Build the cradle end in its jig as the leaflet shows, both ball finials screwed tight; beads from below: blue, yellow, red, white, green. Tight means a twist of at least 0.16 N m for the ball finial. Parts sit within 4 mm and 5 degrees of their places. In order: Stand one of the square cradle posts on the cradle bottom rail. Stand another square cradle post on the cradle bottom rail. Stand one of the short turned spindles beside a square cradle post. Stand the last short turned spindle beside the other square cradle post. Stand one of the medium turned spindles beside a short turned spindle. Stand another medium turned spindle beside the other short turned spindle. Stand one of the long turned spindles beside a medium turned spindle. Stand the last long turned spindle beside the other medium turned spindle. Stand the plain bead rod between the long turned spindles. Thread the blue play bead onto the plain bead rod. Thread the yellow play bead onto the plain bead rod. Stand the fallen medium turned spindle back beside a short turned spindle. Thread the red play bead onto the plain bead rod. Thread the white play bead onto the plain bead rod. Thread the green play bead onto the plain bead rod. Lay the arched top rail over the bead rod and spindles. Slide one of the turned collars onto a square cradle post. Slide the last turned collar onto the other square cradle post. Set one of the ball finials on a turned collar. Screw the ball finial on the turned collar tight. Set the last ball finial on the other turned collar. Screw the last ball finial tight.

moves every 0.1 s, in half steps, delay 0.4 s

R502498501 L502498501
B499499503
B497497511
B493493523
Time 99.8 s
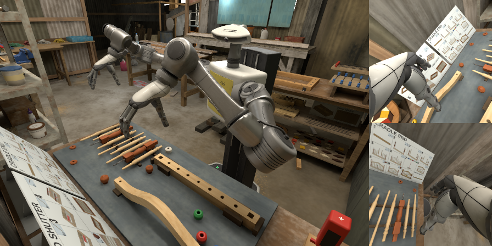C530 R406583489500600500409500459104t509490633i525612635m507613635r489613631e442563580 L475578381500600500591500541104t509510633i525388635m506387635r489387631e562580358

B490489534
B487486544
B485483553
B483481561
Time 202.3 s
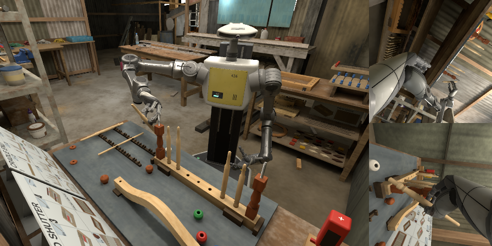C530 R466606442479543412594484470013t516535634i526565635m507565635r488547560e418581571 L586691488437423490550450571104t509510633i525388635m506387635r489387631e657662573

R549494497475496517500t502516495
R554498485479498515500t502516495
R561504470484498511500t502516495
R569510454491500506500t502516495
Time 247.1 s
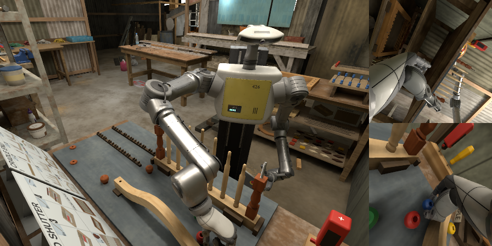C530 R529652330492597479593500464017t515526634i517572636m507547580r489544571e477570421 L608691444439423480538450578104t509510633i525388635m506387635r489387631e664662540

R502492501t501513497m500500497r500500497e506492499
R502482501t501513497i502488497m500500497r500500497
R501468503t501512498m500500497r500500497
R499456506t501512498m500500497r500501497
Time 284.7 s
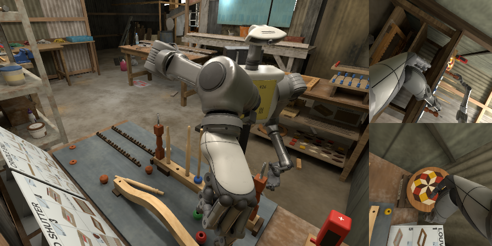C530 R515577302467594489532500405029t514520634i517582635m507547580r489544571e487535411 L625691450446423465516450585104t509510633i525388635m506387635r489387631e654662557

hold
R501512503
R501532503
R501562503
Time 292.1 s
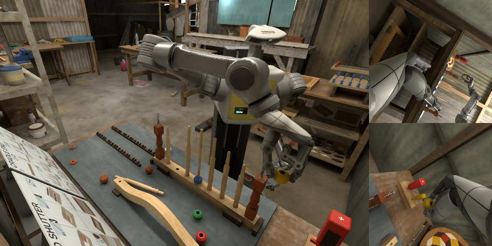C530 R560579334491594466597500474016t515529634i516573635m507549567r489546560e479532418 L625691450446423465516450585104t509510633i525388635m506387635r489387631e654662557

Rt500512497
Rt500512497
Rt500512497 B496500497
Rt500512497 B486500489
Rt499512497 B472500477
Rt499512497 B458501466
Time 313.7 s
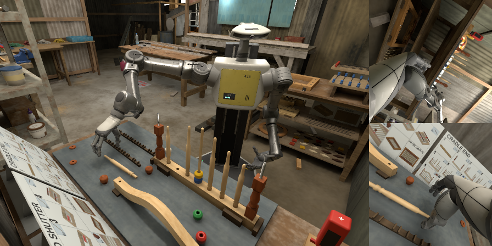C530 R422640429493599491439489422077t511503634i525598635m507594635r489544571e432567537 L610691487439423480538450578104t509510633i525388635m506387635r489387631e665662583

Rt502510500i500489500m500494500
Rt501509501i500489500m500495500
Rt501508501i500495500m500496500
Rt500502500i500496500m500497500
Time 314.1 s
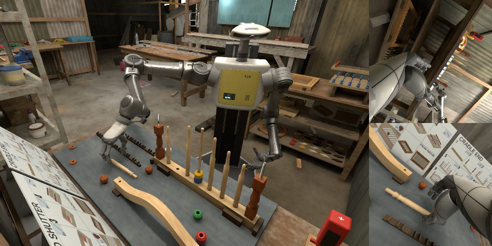C530 R430642423495600494440493421050t513516634i525585636m507580635r489544571e433569531 L610691487439423480538450578104t509510633i525388635m506387635r489387631e665662583

Ri500499500m499500500
Rt500504499i500496500m500498500
Rt500501500i500499500m500499500
Rt500502500i500499500
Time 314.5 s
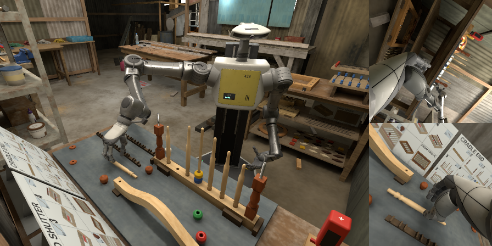C530 R430642423495600494440493421030t515527635i525574636m507573635r489544571e433569531 L610691487439423480538450578104t509510633i525388635m506387635r489387631e665662583

R501504503i500501500m500501500
R501512503i500501500
R502524501
R502532501501500498500
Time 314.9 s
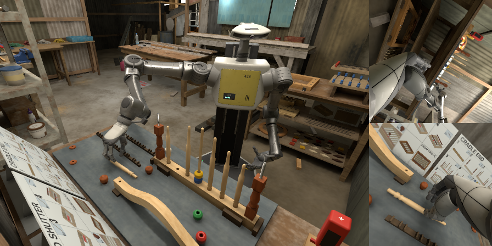C530 R430642423495600494440493421027t515529634i525571636m507571635r489544571e433569531 L610691487439423480538450578104t509510633i525388635m506387635r489387631e665662583

R502534501e500512493
R502530501e501510491
R503520502e500506496
R503514502
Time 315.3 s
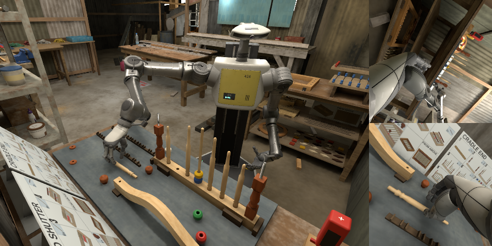C530 R430648423496600495440493421027t515529634i525572636m507572635r489544571e432572530 L610691487439423480538450578104t509510633i525388635m506387635r489387631e665662583

R502506501
hold
hold
Rt500501500i500498500m500498500
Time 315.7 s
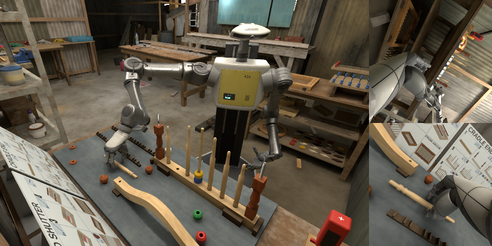C530 R430653423496600495440494420027t515529634i525572636m507572635r489544571e433574529 L610691487439423480538450578104t509510633i525388635m506387635r489387631e665662583

Rt501504500i500494500m500495500
hold
Rt501505500i500494500m500495500
Rt501505500i500494500m500495500
Rt501505500i500494500m500495500
Rt501506500i500494500m500495500
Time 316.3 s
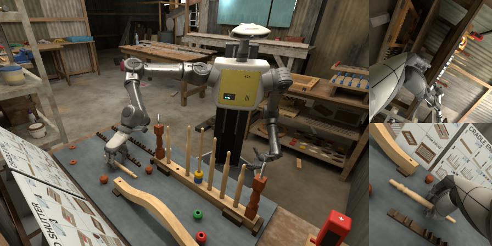C530 R430653423496600495440494420023t515529634i526568636m507569635r489544571e433574529 L610691487439423480538450578104t509510633i525388635m506387635r489387631e665662583

Rt500502499i500499499m500495500
Rt501507498i499496498m500499499
Rt502514497i499493498m500497498r500500498
Rt502520494i498491497m500494496r500500497
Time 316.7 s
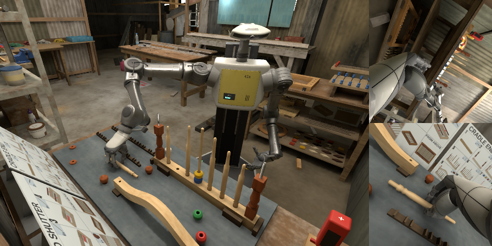C530 R430653423496600495440494420016t515531635i526562636m507563635r489544571e433574529 L610691487439423480538450578104t509510633i525388635m506387635r489387631e665662583

Rt502522494i498491497m499493497r500500497
Rt502521493i498490496m499492496r500500497
Rt502521494r500500497
Rt502520494r500500497
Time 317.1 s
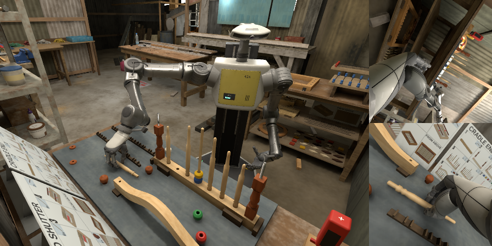C530 R430653423496600495440494420014t515532635i526561636m507562635r489544570e433574529 L610691487439423480538450578104t509510633i525388635m506387635r489387631e665662583

Rt502520494r500501497
Rt502521494r500501497
Rt502521494r500501497
Rt502521494
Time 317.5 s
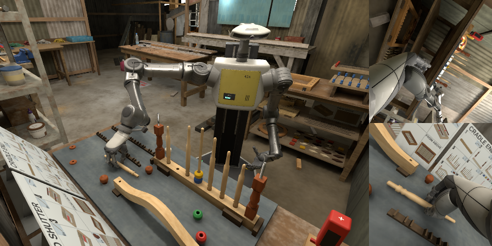C530 R430653423496600495440494420013t516532635i526561636m507562635r489544565e433574529 L610691487439423480538450578104t509510633i525388635m506387635r489387631e665662583

R502498501t502521494r500501498
Rt502521494
Rt502520494r500502499
Rt502521494
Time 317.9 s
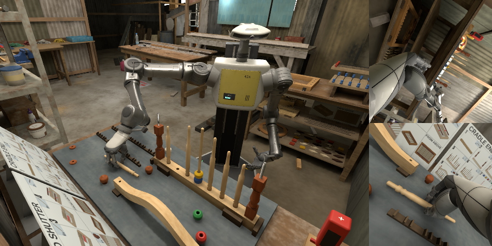C530 R430653423496600495440494420013t516532635i526561636m507562635r489545561e433574529 L610691487439423480538450578104t509510633i525388635m506387635r489387631e665662583

Rt502520494
Rt502521494
Rt502521494
Rt502521494
R502498501t502520494m500493497
Rt501509498i499495499m500497499
Rt500499500i500501500m499500500
Rm499500500
Rt500499500m500500499
Rt500499500i500501500m500501500
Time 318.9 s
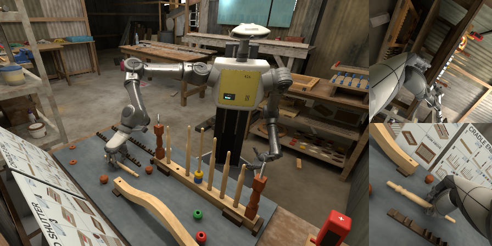C530 R430653423496600495440494420013t516532635i526561636m507562635r489547560e433574529 L610691487439423480538450578104t509510633i525388635m506387635r489387631e665662583

Rt500498500i500501500m500502500
Rt499495500i500506500m500506500r500499501
Rt499493499i499510499m500508499r500498505
Rt499493499i499508499m500506500r500497507
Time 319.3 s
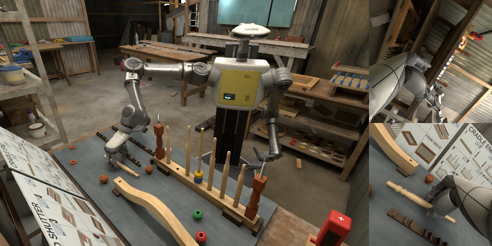C530 R430653423496600495440494420016t515531635i527563636m507563635r489547560e433574529 L610691487439423480538450578104t509510633i525388635m506387635r489387631e665662583

Rr500498507
Rr500499505
Rt500499500r500500504
Rt500500501
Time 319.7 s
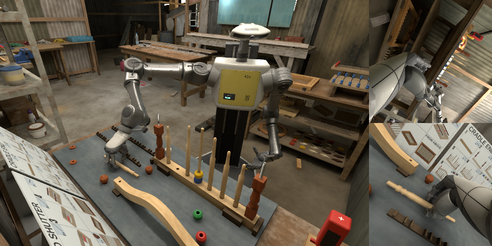C530 R430653423496600495440494420027t515527634i526570635m506571635r489545563e433574529 L610691487439423480538450578104t509510633i525388635m506387635r489387631e665662583

Rt500501500
Rt500501500
Rt500502500
Rt500502500
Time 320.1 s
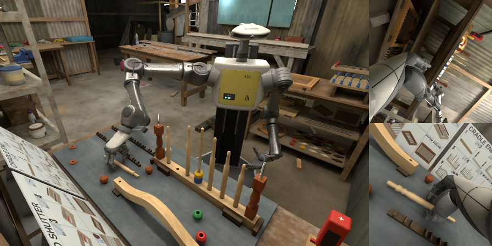C530 R430653423496600495440494420032t514524634i526573635m506572635r489544570e433574529 L610691487439423480538450578104t509510633i525388635m506387635r489387631e665662583

hold
Rt500502500
hold
Rt500502500
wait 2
R502500501
R502502501
R502504501
R500504500
R500506500i500501500
Rt501503500i500497500m500496500
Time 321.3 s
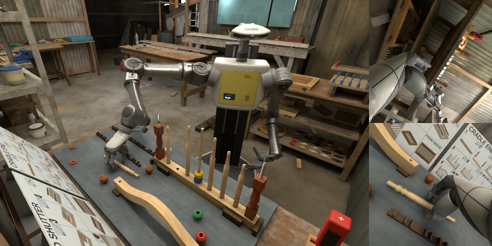C530 R430653423496600495440494420029t515528634i526573635m506572635r489544571e433574529 L610691487439423480538450578104t509510633i525388635m506387635r489387631e665662583

Rt501504500i500496500m500495500
Rm500495500
Rt501505500i500496500m500495500
Rt501505500i500496500m500495500
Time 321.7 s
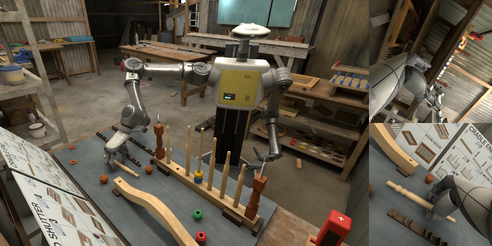C530 R430653423496600495440494420029t515527634i526573635m506572635r489544571e433574529 L610691487439423480538450578104t509510633i525388635m506387635r489387631e665662583

Rt501506500i500496500m500495500
Rt501507500i500496500m500495500
Rt501508500i500496501m500495500
Rt501504499i500496500m500499499
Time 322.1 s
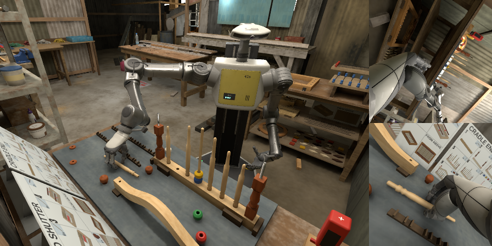C530 R430653423497600495440494420022t515528634i526568635m506565635r489544571e433574529 L610691487439423480538450578104t509510633i525388635m506387635r489387631e665662583

Ri500494500m500500499
Ri500494500
Ri500496500
Rt501512498i499497498m500497499r500500499
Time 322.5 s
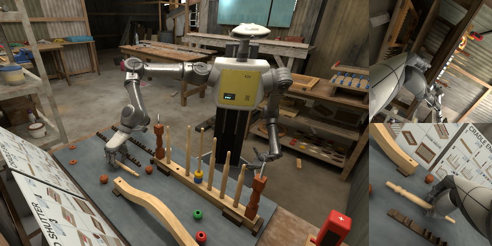C530 R430653423497600495440494420017t515529636i526563636m507561636r489544571e433574529 L610691487439423480538450578104t509510633i525388635m506387635r489387631e665662583

Rt502519496i498495497m500494498r500500497
Rt503523494i498493496m500492496
Rt502522494r500500497
Rt502522494i498492497m499493497r500500497
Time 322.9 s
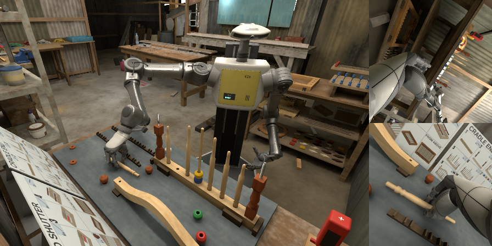C530 R430653423497600495440494420016t515528635i526559636m507561635r489544571e433574529 L610691487439423480538450578104t509510633i525388635m506387635r489387631e665662583

R500506500497502501500t502522494r500500497
Rt502522494i498493498r500500497
R501506498499500502500t502522494r500501497
Rt502522494r500501497
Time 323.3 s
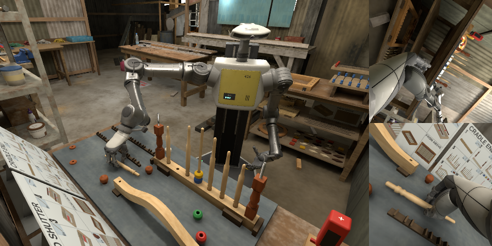C530 R430653423497600495440494420013t515529635i526558635m507559634r489544567e433574529 L610691487439423480538450578104t509510633i525388635m506387635r489387631e665662583

Rt502522494i499492497r500501497
Rt502522494r500501498
R500504500t502522494r500501498
R500500500t502522494r500501499
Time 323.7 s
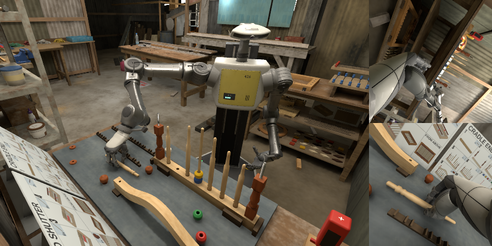C530 R430653423497600495439494421013t515529635i525559635m506559635r489545563e433574529 L610691487439423480538450578104t509510633i525388635m506387635r489387631e665662583

R501498498t502522494
R501494498t502522494
Rt502522494
R502494501t502521494
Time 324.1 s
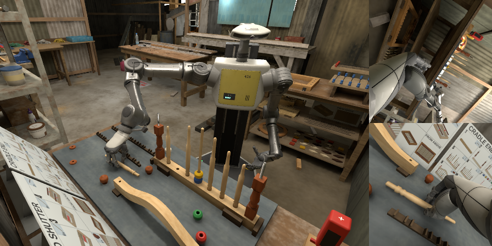C530 R430653423497600495439494421013t515530635i526558635m506559635r489546560e433574529 L610691487439423480538450578104t509510633i525388635m506387635r489387631e665662583

Rt502521494
Rt502521494
Rt502521494
Rt501521494m500492496
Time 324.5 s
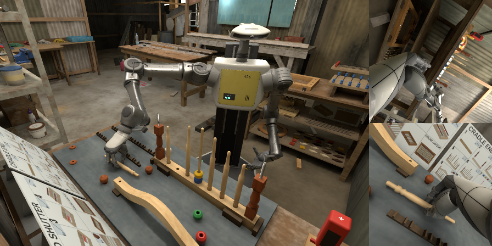C530 R430653423496600495439493421013t515531635i526559636m506560635r489546560e433574529 L610691487439423480538450578104t509510633i525388635m506387635r489387631e665662583

Rt501521494
Rt501521494
Rt501521494
R501492503t501521494
R501486503t501520494
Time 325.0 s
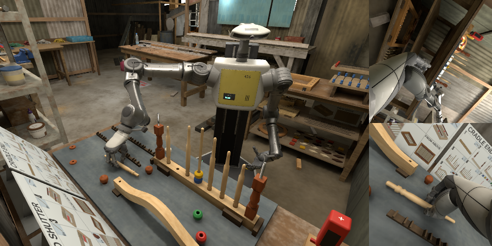C530 R430653423496600494439493421013t515531635i526559636m507560635r489546560e433574529 L610691487439423480538450578104t509510633i525388635m506387635r489387631e665662583

R503474502t501520494
R504460500t501521494
R508448498499496506500t501521494
R518438495497490512500t501520494
R526430493496486518500t501520494
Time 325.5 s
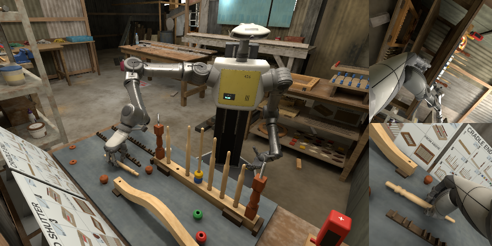C530 R430651423496600494439493421013t515531635i526559636m507560635r489546560e433572530 L610691487439423480538450578104t509510633i525388635m506387635r489387631e665662583

R532424490494482525500t501520494
R538424488494478529500t501521494
R541422488494478529500t501521494e504480498
R542422489494478529500t501520494e505478496
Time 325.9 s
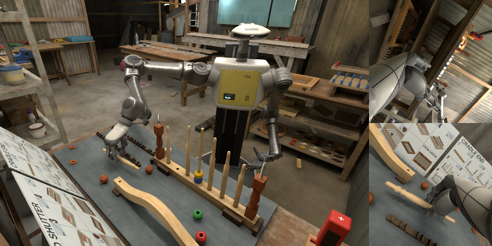C530 R432639422490599492444488418013t515531635i526559636m507560635r489546560e433568532 L610691487439423480538450578104t509510633i525388635m506387635r489387631e665662583

R545422488492478528500t501520494
R547422489493478526500t501520494
R549422490495480527500t501520494
R549426490494480529500t501520494
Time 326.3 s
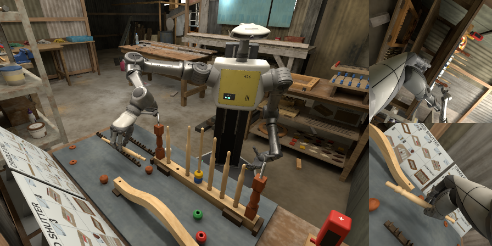C530 R439622419471594484462474411013t515531635i526559636m507560635r489546560e433564532 L610691487439423480538450578104t509510633i525388635m506387635r489387631e665662583

R549430490492478528500t501520494
R549438490492478528500t501520494
R548444488492478528500t501520494
R547454485495478527500t502520494e504490486
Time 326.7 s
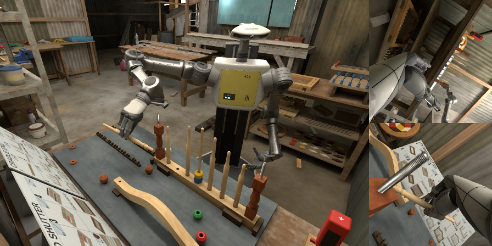C530 R449605416455585474483463408013t515531635i526559636m507560635r489546560e434561530 L610691487439423480538450578104t509510633i525388635m506387635r489387631e665662583

R545460485495478527500t502520494m499491496
R546464486492476528500t502520494
R545468488492476528500t502520494
R547470489493478526500t502520494
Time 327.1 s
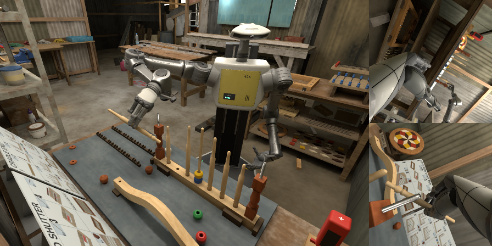C530 R458592412443572461507457410013t515531635i526559636m507560635r489546560e435559528 L610691487439423480538450578104t509510633i525388635m506387635r489387631e665662583

R548470488493478526500t502520494
R550472489492476528500t502520494
R550472491492476528500t502520494
R551476494493478526500t502520494
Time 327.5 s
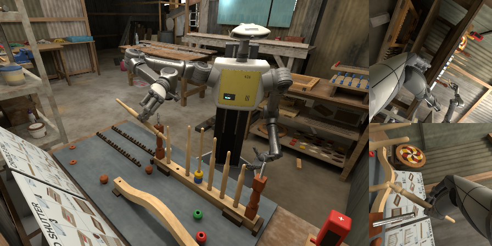C530 R468584409437557447532457415013t515531635i526559636m507560635r489546560e436560525 L610691487439423480538450578104t509510633i525388635m506387635r489387631e665662583

R550482496493478526500t502520494e506494487
R548494502493478526500t502520494
R547512511493478526500t502520494
R544536520493480526500t502520494
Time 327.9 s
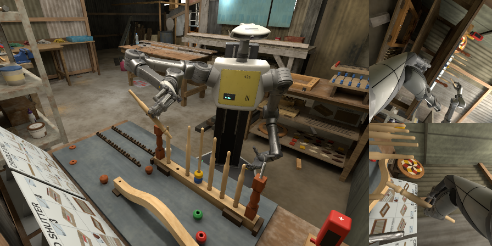C530 R478577405437541434554462425013t515531635i526559636m507560635r489546560e437560521 L610691487439423480538450578104t509510633i525388635m506387635r489387631e665662583

R540558527493480526500t502520494
R538576533494482525500t502520494
R537590539494482525500t502520494
R536596541494482525500t502520494e496548500
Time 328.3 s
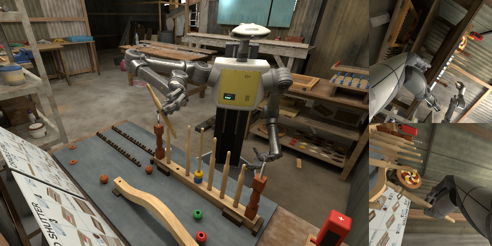C530 R489578406442524422572471437013t515531635i526559636m507560635r489546560e436562520 L610691487439423480538450578104t509510633i525388635m506387635r489387631e665662583

R532596539494484525500t502520494e494546499
R525584528494486520500t502520494e500542493
R516568512498488515500t501520494
R504544490498492511500t501520494
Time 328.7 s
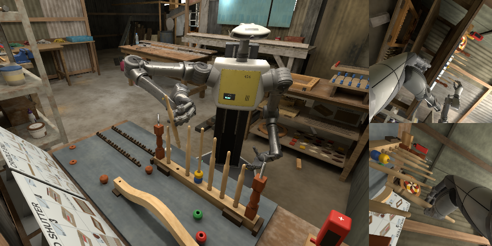C530 R497595413450510414585484450013t515531635i526559636m507560635r489546560e435572521 L610691487439423480538450578104t509510633i525388635m506387635r489387631e665662583

R491522473t501520494
R488510471t501520494m499491495
R492504479t501520494
R497500489t501520494
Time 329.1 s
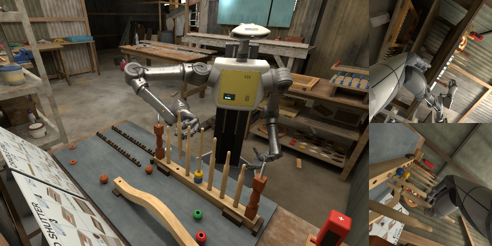C530 R502612417459500409591495459013t515531635i526559636m507560635r489546560e435580519 L610691487439423480538450578104t509510633i525388635m506387635r489387631e666662583

Rt501520494m499491496
Rt501520494
Rt501520494
Rt501520494
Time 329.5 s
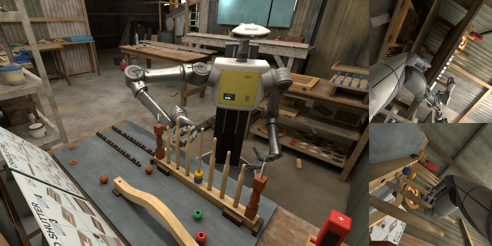C530 R500614411459499409591495459013t515531635i526559636m507560635r489546560e435581517 L610691487439423480538450578104t509510633i525388635m506387635r489387631e666662583

Rt501520494
Rt501520494
Rt501520494
Rt501520494
Rt501520494
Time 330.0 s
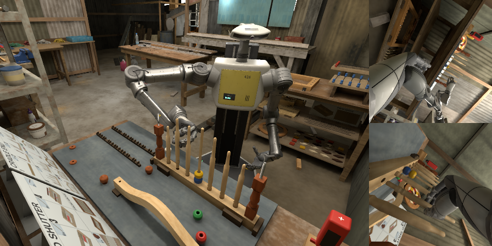C530 R500614411459499409591495459013t515531635i526559636m506560635r489546560e435581518 L610691487439423480538450578104t509510633i525388635m506387635r489387631e665662583

R503502502501500503500t501520494
R503506502t501520494
R503508502t501520494
R503510502t501520494
R503510502t501520494
R502508501t501520494
R502508501t501520494
R501508503t501520494
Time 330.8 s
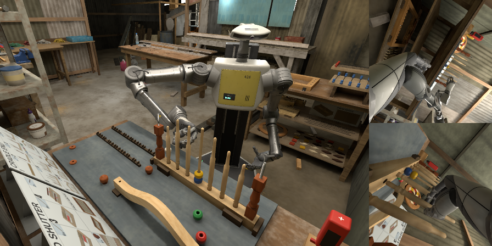C530 R500616411459499409591497459013t515531635i526559636m506560635r489546560e435583517 L610691487439423480538450578104t509510633i525388635m506387635r489387631e665662583

R501508503t501520494
R502508501t501520494
R502510501t501520494
R502508501t501520494
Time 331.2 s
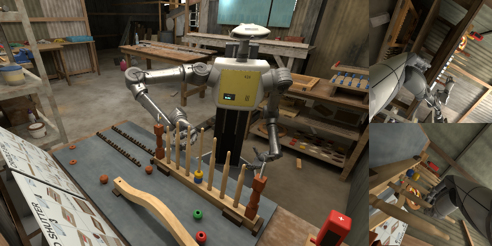C530 R500618411459499409591497459013t515531635i526559636m506560635r489546560e435584517 L610691487439423480538450578104t509510633i525388635m506387635r489387631e666662583

R502508501t501520494
R502508501t501520494
R502506501t501519495
R502504501t500509498i499496498m500496498
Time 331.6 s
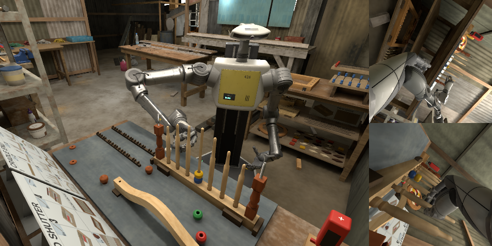C530 R500621411459499409591497459013t515531635i526559636m506560635r489546560e436586516 L610691487439423480538450578104t509510633i525388635m506387635r489387631e666662583

Rt500499500i500501500m500500501
Rm500501500
Ri500501500
Rt500500499i500501500m500501499
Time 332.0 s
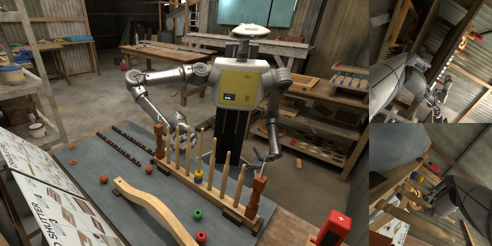C530 R500623411459499409591497459013t515531635i526559636m506560635r489546560e436587516 L610691487439423480538450578104t509510633i525388635m506387635r489387631e666662583

Rt500499500i500502500m500502500
Rt499496500i500505500m500506500r500499501
Rt499495500i500511500m500510500r500498505
Rt500498500r500497507
